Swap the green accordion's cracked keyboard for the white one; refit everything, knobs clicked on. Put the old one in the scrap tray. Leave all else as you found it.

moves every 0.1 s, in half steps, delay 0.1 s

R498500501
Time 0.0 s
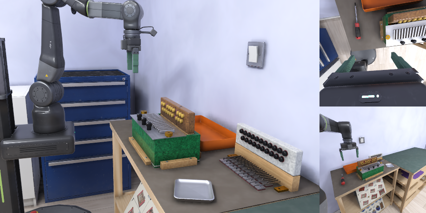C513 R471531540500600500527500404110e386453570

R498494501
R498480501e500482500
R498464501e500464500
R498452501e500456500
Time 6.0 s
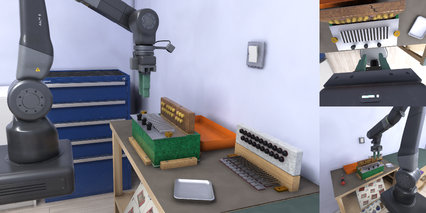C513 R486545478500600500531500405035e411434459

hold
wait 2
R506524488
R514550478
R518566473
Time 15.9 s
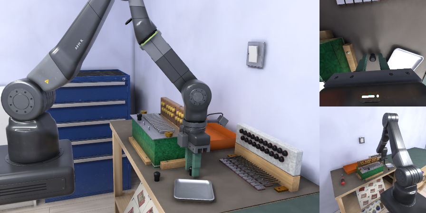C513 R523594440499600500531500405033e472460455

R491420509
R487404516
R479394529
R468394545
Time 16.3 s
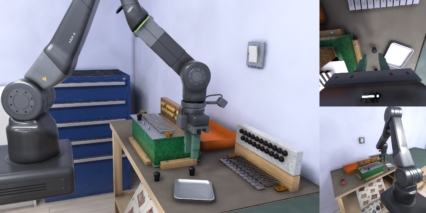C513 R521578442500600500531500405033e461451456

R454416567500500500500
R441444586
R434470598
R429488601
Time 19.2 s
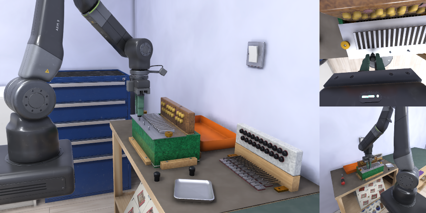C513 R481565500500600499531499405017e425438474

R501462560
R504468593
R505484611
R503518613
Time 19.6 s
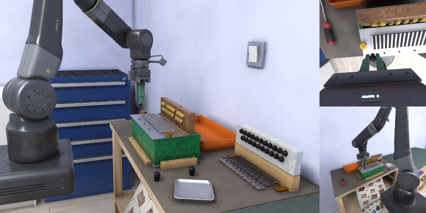C513 R481558515500600499531499405017e423438476

R505550604503500500500
R503582584
R501602563
R501602546
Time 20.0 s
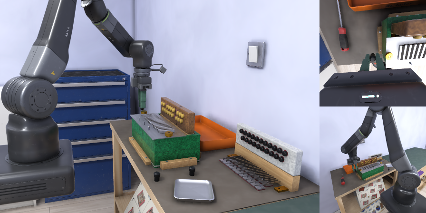C513 R481568535500600499531499405017e430445493

R501590533
R501572519
R500556507
R498538501
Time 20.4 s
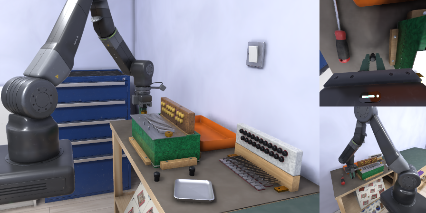C513 R482589543500600500531500405017e438455508

R499524498500500500516
R498510497
R499502496
hold
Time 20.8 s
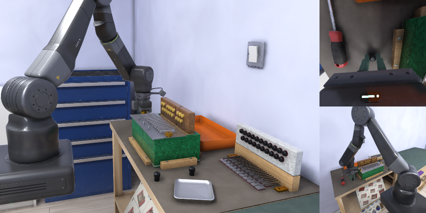C513 R482594544500600500531500405021e441459512

hold
R499498498
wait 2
R498472497
R499444496502506499503
R499422488502534499500
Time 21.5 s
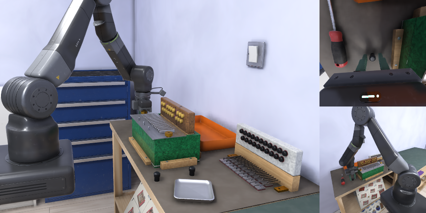C513 R482594544500600499531500405033e440458511

R501410480500566500500
R501404477500584500500
R500408476500590500500
R500420473500590500500
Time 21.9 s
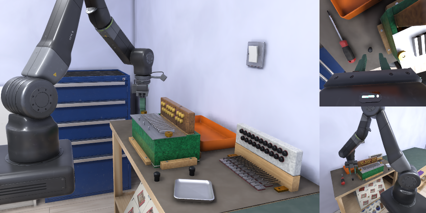C513 R482573540500600500489500401036e433448498

R503436469500590500500
R503458466498592501500
R501478463498592501500
R502492462500590500500
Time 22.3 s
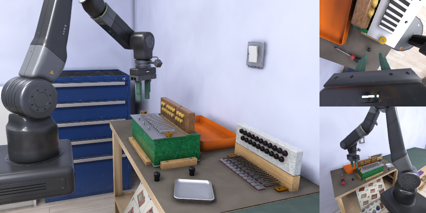C513 R483559534500600500428500431036e427442488

R504496460502590499500
R501500460500590500500
R501502463500586500500
R500512473500564500500
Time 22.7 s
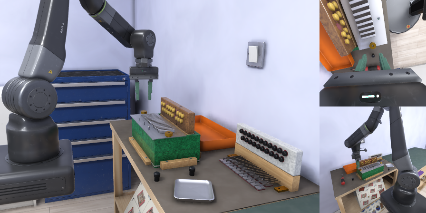C513 R483558526500600500400500493036e426440483

R502518482500536500500
R500514490500516500500
hold
hold
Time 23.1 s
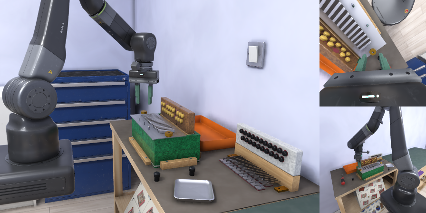C513 R484561522500600500403500526036e427441482

hold
hold
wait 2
R499518498
R499538498
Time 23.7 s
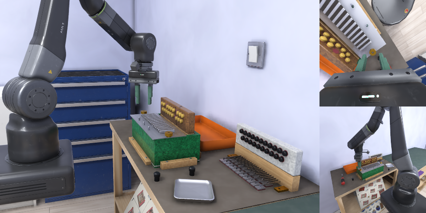C513 R484562522500600500403500526036e427441482

R500546500
R499542498
R499524498
R499506498
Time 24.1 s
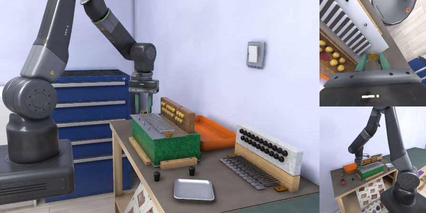C513 R484571522500600500403500526036e432443487

hold
R499498498500500500464
hold
hold
hold
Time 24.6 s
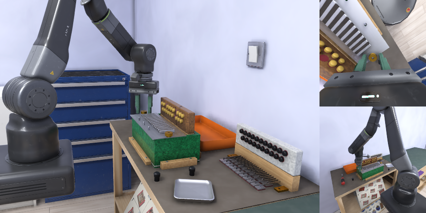C513 R484571522500600500403500526028e432444488

hold
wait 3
R499498498500452500500
R499498498500402500500
R499498498500384500500
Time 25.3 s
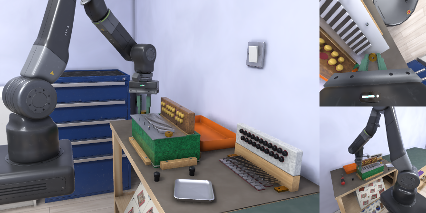C513 R484571522500600500401500512023e432444488

R499498498500382500500
R499498498500384500500
R499498498500384500500
R499498498500382500500
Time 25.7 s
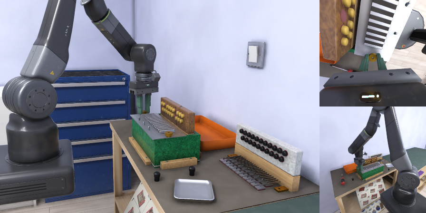C513 R484571522500600500428500430023e432444488

R499498498500382500500
R499498498500384500500
R499498498500384500500
R499498498500384500500
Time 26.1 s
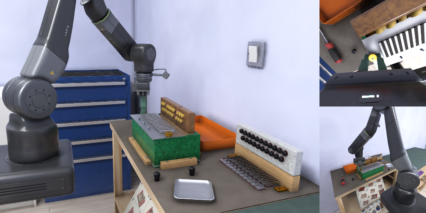C513 R484571522500600500509500400023e432444488

R499498498500384500500
R499498498500382500500
R499498498500382500500
R499498498500384500500
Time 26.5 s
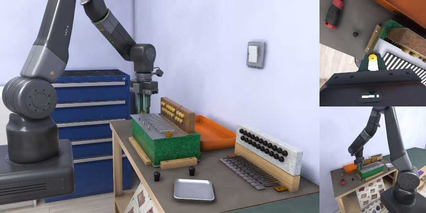C513 R484571522500600500583500444023e432443488

R499498498500384500500
R499498498500382500500
R499498498500382500500
R499498498500384500500
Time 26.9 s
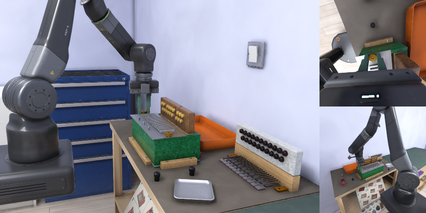C513 R484571522500600500595500530023e432443488

R499498498500384500500
R499498498500384500500
R499498498500384500500
R499498498500382500500
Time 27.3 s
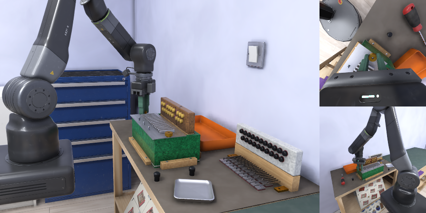C513 R484571522500600500537500593023e432443488

R499498498500390500510
R499500498500432500509
hold
hold
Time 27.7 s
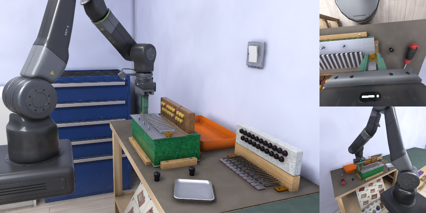C513 R484571522500600500465500594023e432443488

R499500498500500500500
hold
R499498498
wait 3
R499498498500550500500
